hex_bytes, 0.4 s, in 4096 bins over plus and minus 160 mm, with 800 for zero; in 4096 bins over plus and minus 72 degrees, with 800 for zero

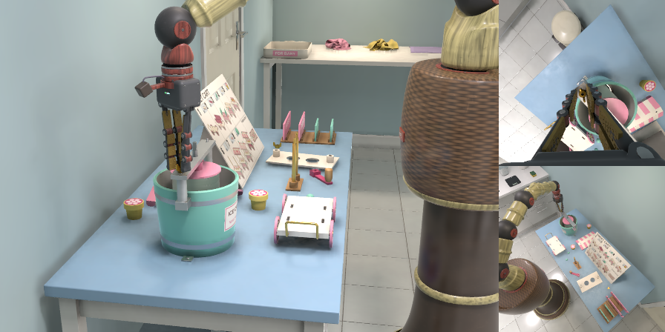R -146 416 1244, 0 100 0, -67 0 75, 21. Base. Camera 662, 0 33 95, 100 0 0

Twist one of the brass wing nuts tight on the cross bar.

7FB7FE8007FE7FE459B5B800800800
